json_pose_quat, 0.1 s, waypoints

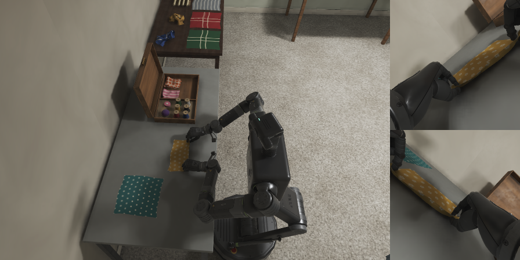R 433 -356 819, 49 9 -87, 85 15 50, 0, tips 14 38 123, 16 54 125, 6 45 68, -10 41 61, -22 40 54. L 435 -145 819, 48 -10 -87, -85 18 -49, 0, tips 15 -38 124, 16 -54 125, 6 -43 70, -10 -42 60, -22 -41 54. Base. Camera 286 742 2336, 6 -62 -78, -100 -7 -2
{"right": {"position": [0.433, -0.356, 0.819], "rotation": [0.167, 0.621, 0.740, 0.199], "gripper": 0.000, "thumb": [0.014, 0.038, 0.123], "index": [0.016, 0.054, 0.125], "middle": [0.006, 0.045, 0.068], "ring": [-0.010, 0.041, 0.061], "little": [-0.022, 0.040, 0.054]}, "left": {"position": [0.435, -0.145, 0.819], "rotation": [0.160, -0.609, 0.751, -0.198], "gripper": 0.000, "thumb": [0.015, -0.038, 0.124], "index": [0.016, -0.054, 0.125], "middle": [0.006, -0.043, 0.070], "ring": [-0.010, -0.042, 0.060], "little": [-0.022, -0.041, 0.054]}, "base": [0.000, 0.000, 0.000]}

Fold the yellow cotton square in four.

{"right": {"position": [0.434, -0.355, 0.819], "rotation": [0.164, 0.621, 0.741, 0.197], "gripper": 0.010, "thumb": [0.015, 0.029, 0.124], "index": [0.015, 0.063, 0.125], "middle": [0.006, 0.044, 0.074], "ring": [-0.010, 0.041, 0.064], "little": [-0.022, 0.040, 0.057]}, "left": {"rotation": [0.161, -0.609, 0.751, -0.196], "gripper": 0.009, "thumb": [0.015, -0.029, 0.125], "index": [0.016, -0.064, 0.125], "middle": [0.006, -0.044, 0.072], "ring": [-0.010, -0.041, 0.063], "little": [-0.021, -0.040, 0.057]}, "base": [0.000, -0.001, 0.000]}
